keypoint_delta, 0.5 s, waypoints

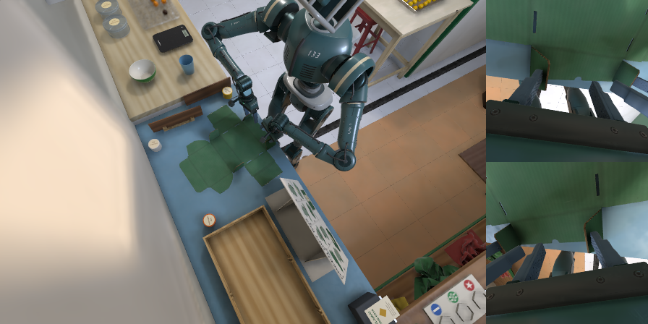R 40 1048 682, 19 95 -23, -56 30 77, 73. L 118 1049 579, -18 95 25, -55 -31 77, 75. Base. Camera 1129, 0 93 37, 100 0 0

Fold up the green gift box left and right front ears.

R500552502502484497543484440 L502551498499485501455483562 B500500500
